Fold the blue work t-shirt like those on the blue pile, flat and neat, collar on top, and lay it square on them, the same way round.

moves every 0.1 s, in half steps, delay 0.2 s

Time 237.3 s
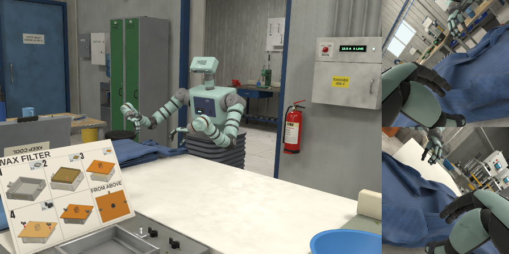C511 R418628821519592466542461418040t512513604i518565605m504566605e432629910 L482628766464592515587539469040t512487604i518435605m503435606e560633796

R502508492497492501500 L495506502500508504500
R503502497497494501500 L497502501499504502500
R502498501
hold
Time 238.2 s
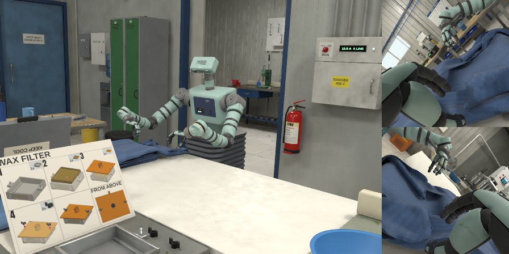C511 R418632818524591465550458425041t512513605i518566605m504566605e432628905 L479632766463591519581542459041t512487604i518434605m503434606e557631796

R512500492508502506500 L495498511495504491500
R512502492508504506500 L494500513493504490500
R510504492508504506500 L494502513494504489500
R510502492508502506500 L494504513494504489500
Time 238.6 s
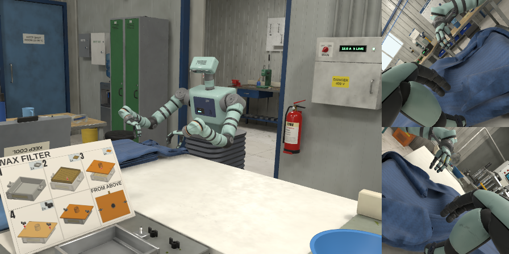C511 R420632817520593469551463422045t512510605i518569605m504569605e432627904 L479632768468593517582536456043t512488604i518433605m503433606e556630795

R510504493508502506500e506498483 L495504511493504490500
R510506493509504504500 L495506511493504490500
R510506493509504504500 L497506512494504489500
R507508494508502506500 L497506512494504489500e484494501
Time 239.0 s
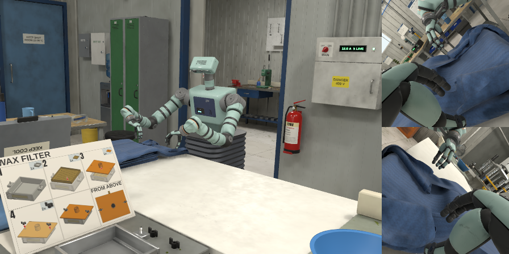C511 R422634815515596475550471419046t512510605i518569605m504569605e433626902 L477634770477596513584527452043t512488604i518433605m503433606e555629794

R506512496508502506500 L496508509493504490500
R506514496506504505500 L496514509493504490500
R506516496506504505500 L498516508493504490500
R505518498507504503500 L498516508495504491500
